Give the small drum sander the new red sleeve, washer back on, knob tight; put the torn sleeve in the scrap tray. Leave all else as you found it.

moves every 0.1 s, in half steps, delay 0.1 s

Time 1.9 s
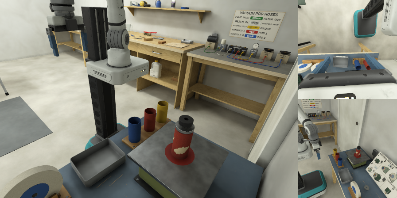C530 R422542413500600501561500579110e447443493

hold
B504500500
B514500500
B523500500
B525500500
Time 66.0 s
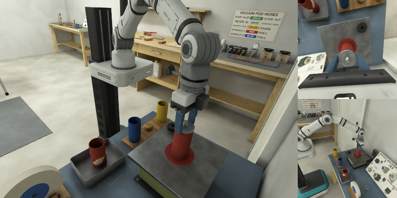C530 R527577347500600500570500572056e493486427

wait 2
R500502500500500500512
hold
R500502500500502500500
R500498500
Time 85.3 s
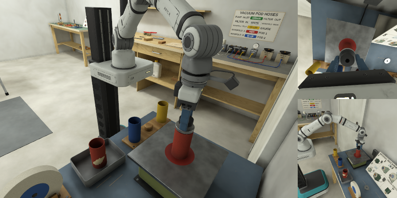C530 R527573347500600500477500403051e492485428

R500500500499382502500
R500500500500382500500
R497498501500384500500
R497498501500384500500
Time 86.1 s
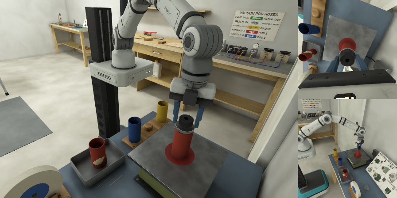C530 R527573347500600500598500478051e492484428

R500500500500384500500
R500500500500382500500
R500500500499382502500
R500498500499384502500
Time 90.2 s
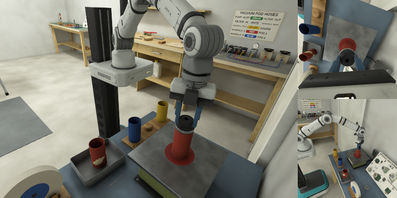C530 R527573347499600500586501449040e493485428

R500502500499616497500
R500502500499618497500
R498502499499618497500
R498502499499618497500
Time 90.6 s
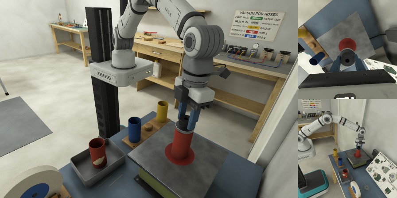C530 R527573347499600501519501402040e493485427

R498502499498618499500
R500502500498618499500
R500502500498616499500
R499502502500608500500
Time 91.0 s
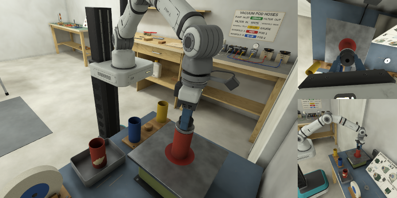C530 R527574347500600500440500420040e493485428

R499502502500570500500
R499502502500528500500
R499502502500506500500
hold
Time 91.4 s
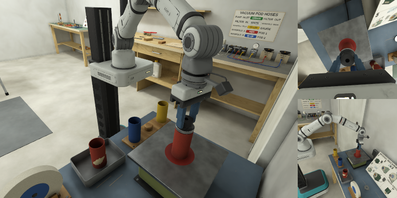C530 R527574347500600500418500443040e492485428

hold
R500500500500500500500
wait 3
R500500500500498500511
R499502502500490500500
R499502502500452500500
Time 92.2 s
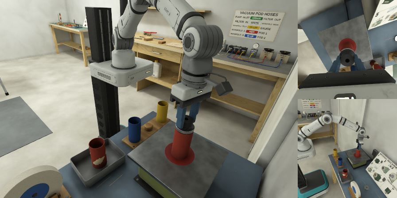C530 R527574347500600500419500441041e493485428

R499502502500410500500
R500498500498388499500
R500498500498384499500
R500498500499384502500
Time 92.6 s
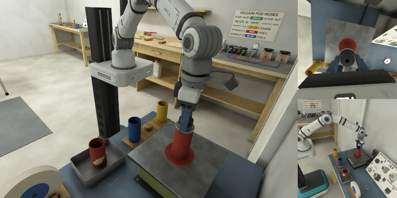C530 R527574347500600500478500403051e492484428

R500500500499384502500
R500500500500382500500
R498500499500382500500
R498498499500384500500
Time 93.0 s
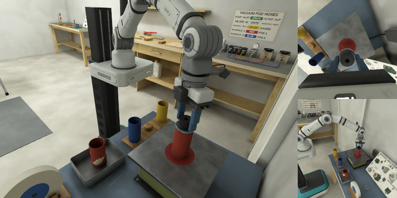C530 R527574347500600500558500418051e492485428

R500500500499384502500
R499500502499382502500
R499498502500382500500
R500498500500384500500
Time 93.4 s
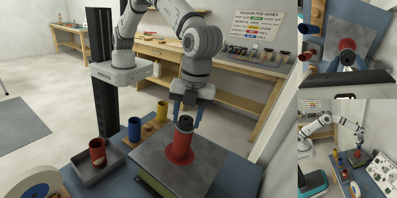C530 R527574347500600500599500488051e492484428

R500500500500384500500
R502500501499382502500
R500500500499390502500
R500498500500430500500
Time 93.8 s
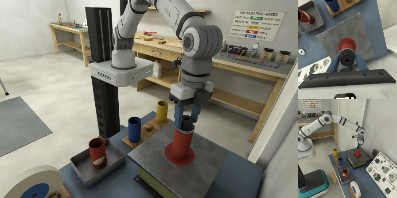C530 R527574347500600500576500565051e493485428

R500500500500472500500
hold
hold
R500498500500502500460
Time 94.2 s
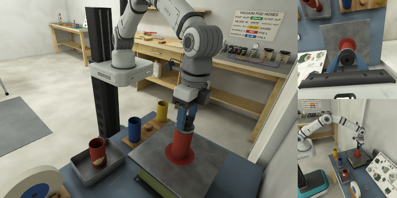C530 R527574347500600500568500574051e493485428

R500500500500510500460
R499500502500548500460
R499502502500588500460
R500500500501610498460
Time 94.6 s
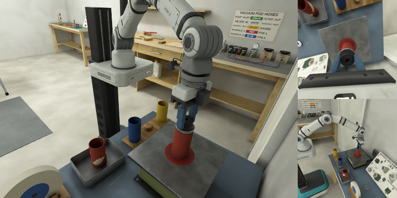C530 R527574347500600500588501548040e493485428

R500500500501616498500
R500500500501618498500
R500500500501614498500
R500500500499600497500
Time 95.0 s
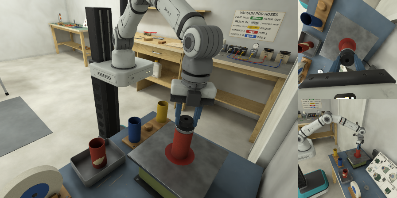C530 R527574347499600500595501469040e493485428

R500500500499582497500
R500500500499564497500
R500500500499552497500
R500500500499546497500
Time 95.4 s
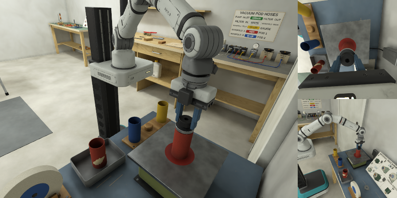C530 R527574347499600500569501427040e493485428

R500500500499544497500
R500500500498544499500
R500500500498544499500
R500500500498536499500
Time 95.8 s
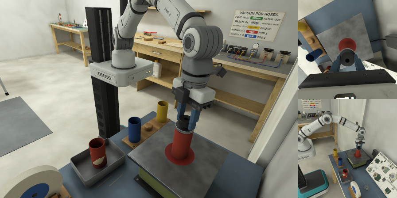C530 R527574347499600500545501411040e493485428

R500500500500496500500
hold
hold
hold
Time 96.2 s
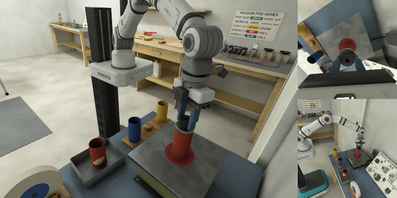C530 R527574347500600500546501411040e493485427

hold
R500500500500498500540
R500500500500498500540
R500500500500498500540
R500496500500496500540
R500474500500484500540
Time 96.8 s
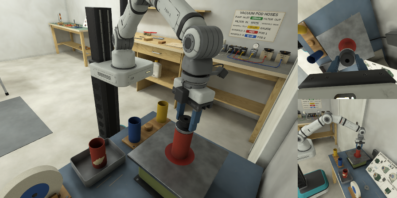C530 R527574347499600500547501412058e493485427

R499448502500468500532
R498426503498454499500
R497416510498444499500
R490416524500434500500
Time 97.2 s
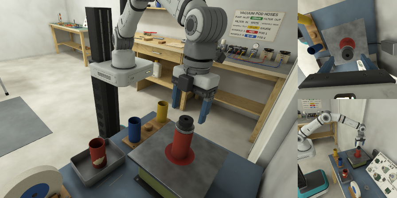C530 R527561347500600500571500430090e491480431

R484420539500426500500
R476430556500422500500
R472440562499424502500
R474456555501438503500
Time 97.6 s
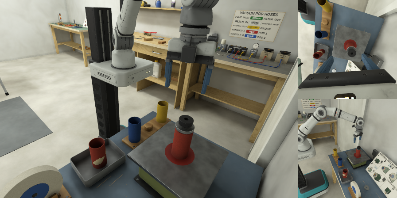C530 R523546357500600499597500476090e486467442

R484470539502456501500
R490486520502478501500
R496494507500492500500
hold
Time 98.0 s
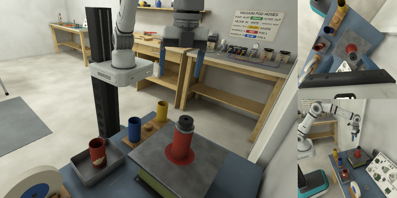C530 R520542363500600499600500497090e484463447

hold
hold
hold
hold
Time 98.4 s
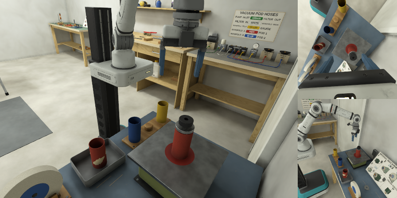C530 R520542363500600499600500497090e484463447

hold
hold
hold
hold
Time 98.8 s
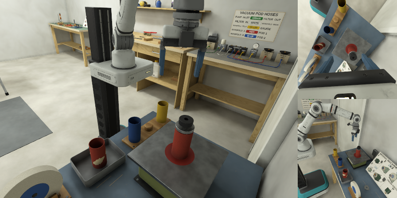C530 R520542363500600499600500497090e484463447

done
